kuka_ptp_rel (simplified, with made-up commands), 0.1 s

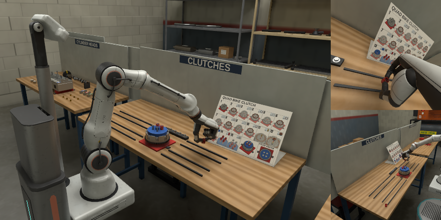R joints 13 7 113 -11 26 -1, 641 -122 72, 0 0 -100, 96 -27 0, 4, tips 25 48 154, 25 83 156, 9 64 89, -14 60 79, -31 60 72. Torso joints 389. Base. Camera -380 -932 755, 62 69 -36, 75 -66 2

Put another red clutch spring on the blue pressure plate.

PTP_REL {A1 -3.35, A2 -2.84, A3 2.29, A4 -7.32, A5 2.07, A6 9.84}
GRIP(0.0)
